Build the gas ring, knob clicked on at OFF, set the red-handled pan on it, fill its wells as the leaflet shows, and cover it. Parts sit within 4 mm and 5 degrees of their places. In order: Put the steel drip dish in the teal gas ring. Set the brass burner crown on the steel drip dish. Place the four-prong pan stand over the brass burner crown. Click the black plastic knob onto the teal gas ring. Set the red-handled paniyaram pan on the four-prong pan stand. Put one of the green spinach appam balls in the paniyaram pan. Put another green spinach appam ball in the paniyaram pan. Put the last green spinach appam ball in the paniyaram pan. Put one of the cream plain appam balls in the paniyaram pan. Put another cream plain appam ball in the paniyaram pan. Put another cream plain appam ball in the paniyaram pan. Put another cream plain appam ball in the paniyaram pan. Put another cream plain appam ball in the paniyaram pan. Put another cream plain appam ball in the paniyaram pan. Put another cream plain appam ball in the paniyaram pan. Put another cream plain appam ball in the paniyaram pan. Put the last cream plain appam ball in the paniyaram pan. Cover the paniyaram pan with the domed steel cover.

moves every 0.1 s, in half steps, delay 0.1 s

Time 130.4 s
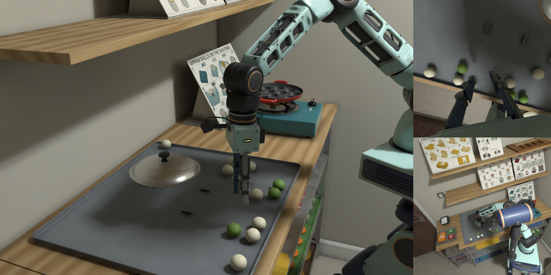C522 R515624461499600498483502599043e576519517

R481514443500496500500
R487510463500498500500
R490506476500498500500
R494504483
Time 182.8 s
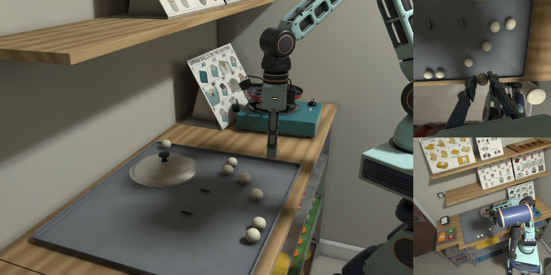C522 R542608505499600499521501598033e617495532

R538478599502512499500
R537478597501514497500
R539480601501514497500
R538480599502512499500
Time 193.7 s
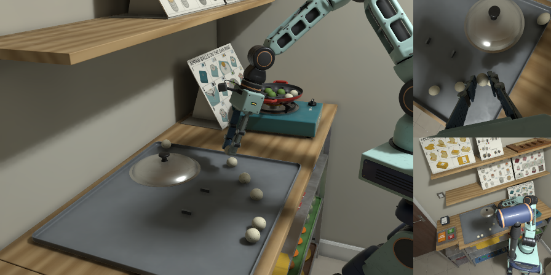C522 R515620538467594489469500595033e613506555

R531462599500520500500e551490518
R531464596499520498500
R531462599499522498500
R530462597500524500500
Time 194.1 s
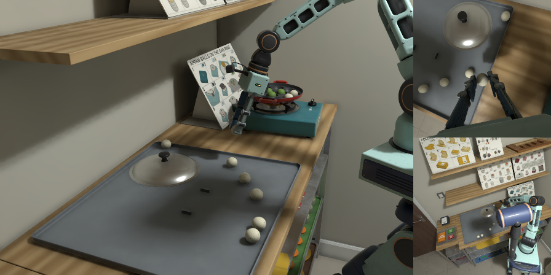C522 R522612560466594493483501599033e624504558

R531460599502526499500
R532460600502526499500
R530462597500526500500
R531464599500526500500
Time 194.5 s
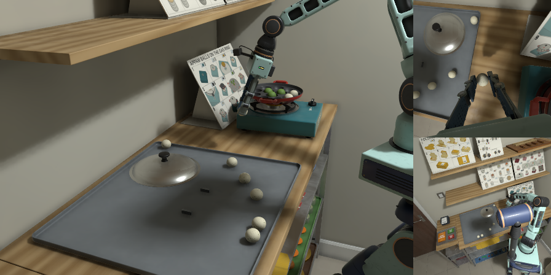C522 R528604582465594500502501600033e630503558

R531468599502526499500
R530474601502526499500
R529480604500526500500e509514523
R530486606501524502500e508520528
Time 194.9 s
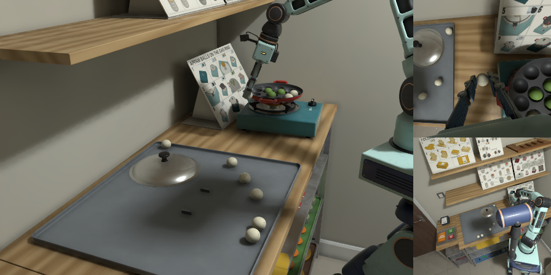C522 R534597604466594507522501598033e633504561

R531494608502522499500e503524531
R530498601502520499500
R528504602501520502500
R529508600501518502500
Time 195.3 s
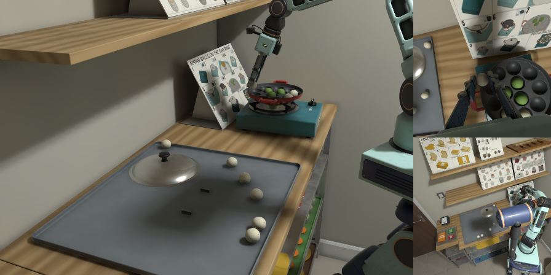C522 R541596627468594512538501593033e633510569

R525510590502516499500
R519512568502512499500
R511514545
R507522522503504501500
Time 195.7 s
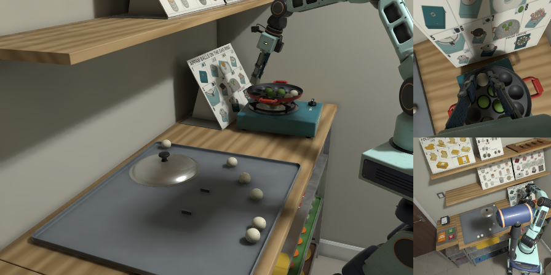C522 R546598645469594515547501588033e631517575

R503532508
R499530498
R499522498
R500514500
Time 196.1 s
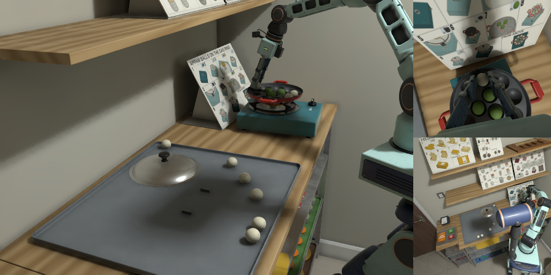C522 R546604646469594516548500588033e631518576

R500510500500500500505
hold
hold
hold
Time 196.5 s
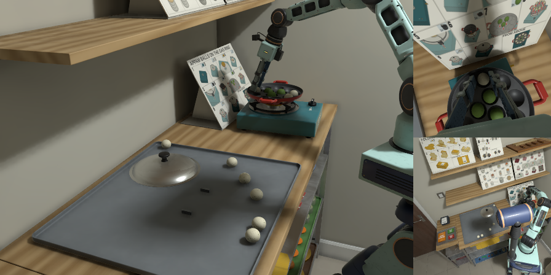C522 R546606646469594516548500588038e631519577

hold
hold
hold
hold
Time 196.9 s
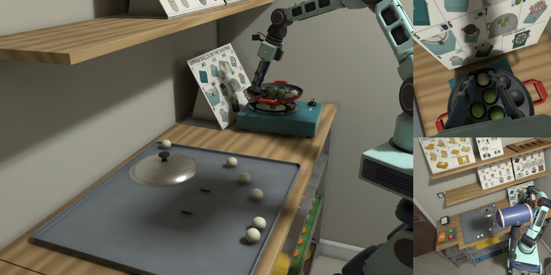C522 R546606646469594516548500588038e631519577

hold
hold
hold
hold
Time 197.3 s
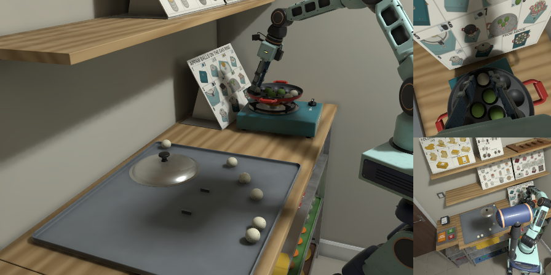C522 R546606646469594516548500588038e631519577

R503482498
R505466497
R505460492
R502470485500500500504
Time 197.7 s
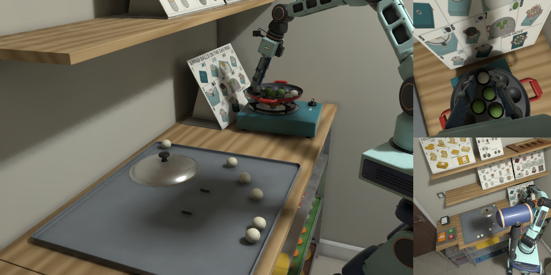C522 R547600646469594517548500588038e632516575

R494480459
R485488434500498500500e510470470
R480494414499492498500
R477498402499486498500
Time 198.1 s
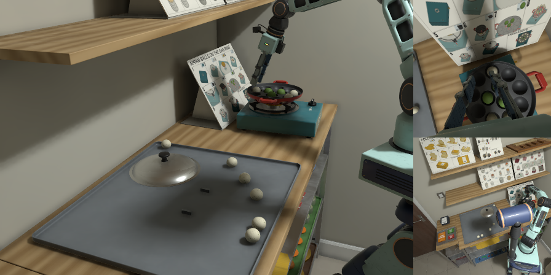C522 R545597633469594516546500589042e633510568

R472502395498482501500
R472504395498478501500
R472508398500476500500
R471512400500476500500
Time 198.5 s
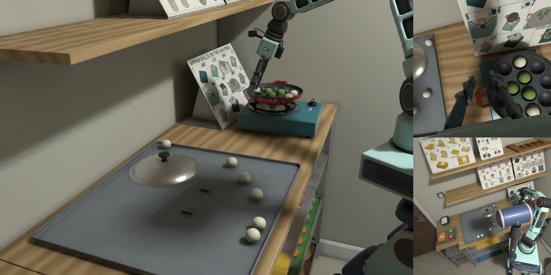C522 R539598610467594511532500595042e634503559

R470518399497474499500
R469524401497472499500
R466532403498472501500
R465538406498472501500
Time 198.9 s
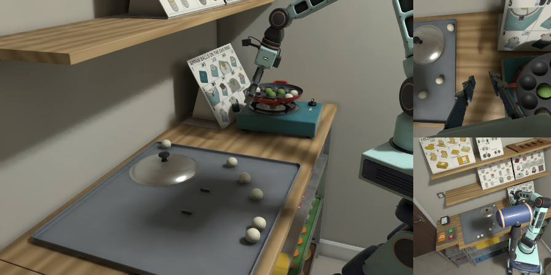C522 R532603588465594504512500599042e632501556

R467546412499472498500e476514515
R466550415500474500500
R468552411498476501500
R470550410498478501500
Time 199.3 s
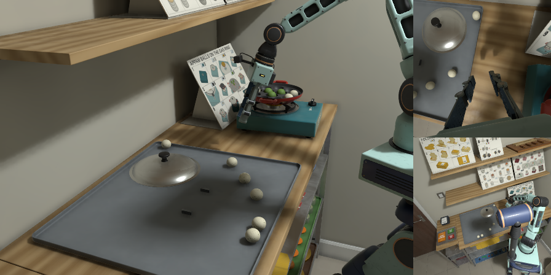C522 R525614568465594497492500600042e625504558

R471546412500482500500
R472540414500484500500
R479532424500490500500
R484526437
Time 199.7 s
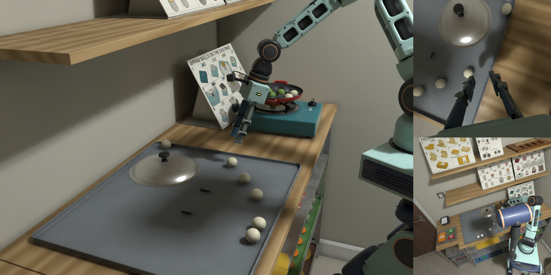C522 R520623549466594493481500598042e616506556

R488518454500498500500
R492512468
R495508480
R496506486
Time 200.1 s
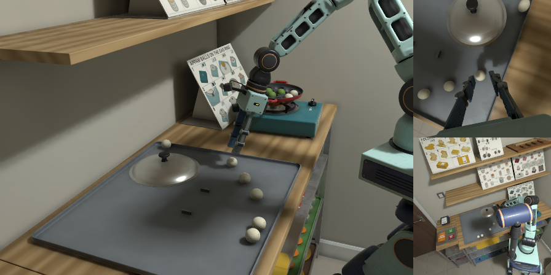C522 R518626541466594493480500598042e611506553

R497504492
R500504496
hold
R499500498
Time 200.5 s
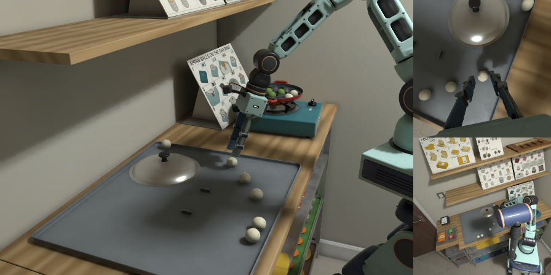C522 R517627540466594492480501598042e610506552

hold
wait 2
R496518500
R492534498499500503500
R492536498
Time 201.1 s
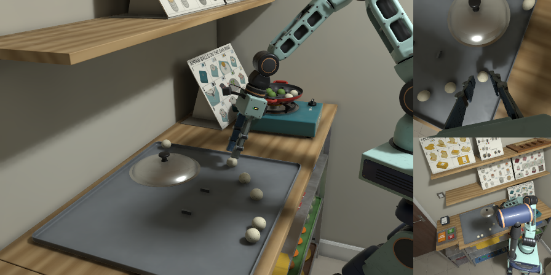C522 R516630540466594492480501598042e608508553

R494528499
R496520500
R498514501
R500510500
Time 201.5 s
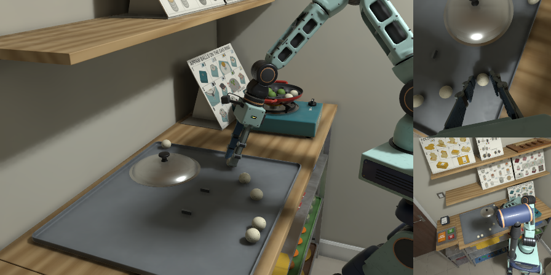C522 R515635540465593492480501598042e604510553

R500508500
hold
hold
R500500500500500500494
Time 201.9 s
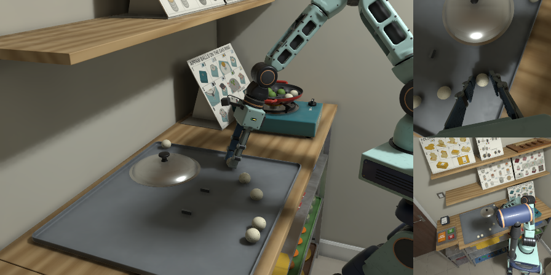C522 R515636540465593492480501598042e604510553

hold
hold
hold
R500500500500502500497
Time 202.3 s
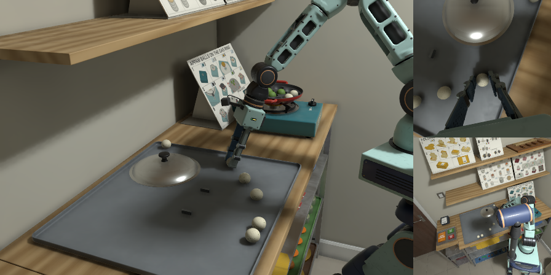C522 R515636540465593492480501598036e604510553

hold
hold
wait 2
R500498500
R500496500
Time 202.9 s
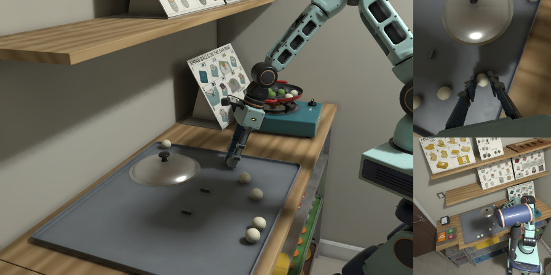C522 R515636540465593492480501598033e604510553

R500484500
R500472500
R500462500
R500462500
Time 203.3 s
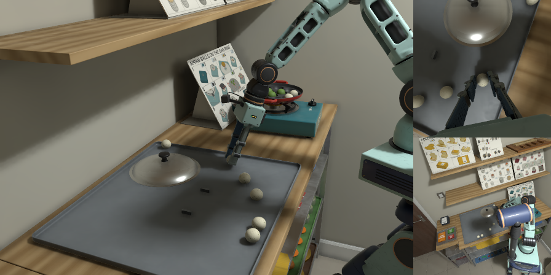C522 R515632540465593492480501598033e607508552

R499470498
R500478500
R499488498
hold
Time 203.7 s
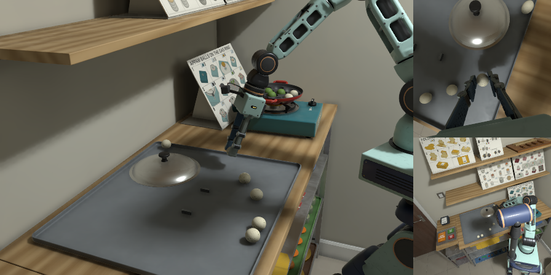C522 R515626540465593492480501598033e609506552

hold
R508492521
R517480546
R524470570e545500535
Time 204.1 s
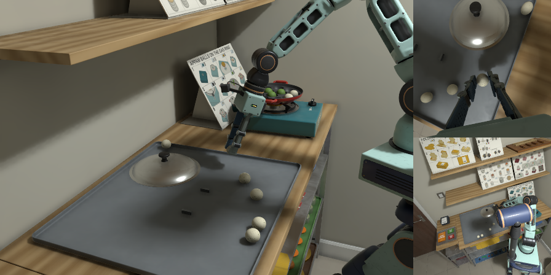C522 R516624543465593493480500598033e612506553

R529464585e556504541
R533462595
R535460594
R535456594
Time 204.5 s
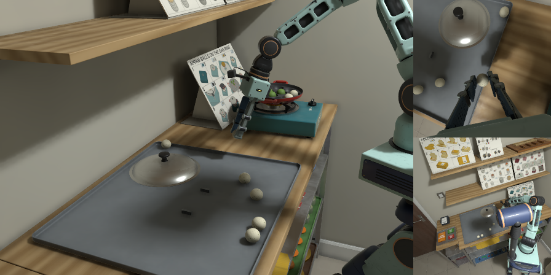C522 R523616561465593493481500598033e625506561

R534456592
R531456591
R532454593501500497500
R533454590
